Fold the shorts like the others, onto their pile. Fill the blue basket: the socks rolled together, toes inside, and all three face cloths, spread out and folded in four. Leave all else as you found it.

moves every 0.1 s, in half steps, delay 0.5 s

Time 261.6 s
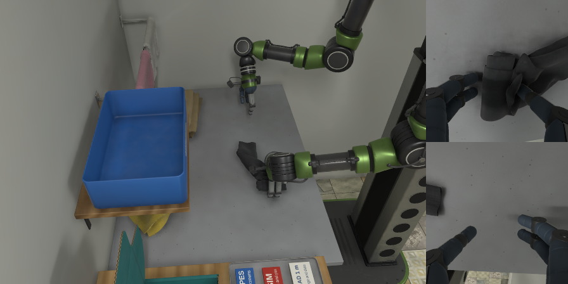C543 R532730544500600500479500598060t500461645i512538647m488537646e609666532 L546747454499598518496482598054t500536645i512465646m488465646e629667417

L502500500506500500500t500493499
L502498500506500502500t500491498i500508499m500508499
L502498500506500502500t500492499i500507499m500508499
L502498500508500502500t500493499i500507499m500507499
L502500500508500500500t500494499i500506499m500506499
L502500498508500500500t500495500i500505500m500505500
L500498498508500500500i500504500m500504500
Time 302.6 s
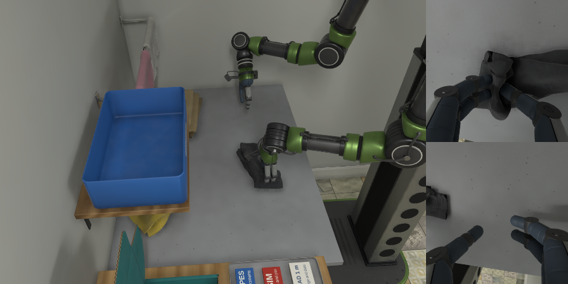C543 R531728548502598483487517598039t500471645i512528646m488528646e604665537 L543744461501600495482505598010t500513643i512486646m488486645e625667418

L502500502498502500500t500501501i500499500m500500501
L500498506492502498500t500503500i500497500m500498501
L501498510488502499500t500507500i500493500m500494501
L499496512484502497500t500507500i500493500m500493500
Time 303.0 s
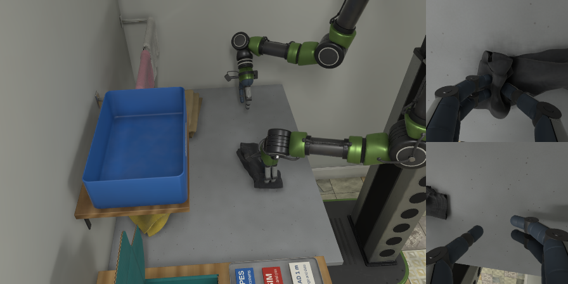C543 R530728548502598483487517598039t500471645i512528646m488528646e604665537 L543744461500600500482500598013t500515645i512485646m488485646e626667417

L501498512482504497500t500507500i500493500m500493500
L501496512484504497500t500505500i500495500m500494500
L501496512486502499500t500506500i500494500m500493500
L501496512488502499500m500495500
L499496518494502498500i500498500m500498500
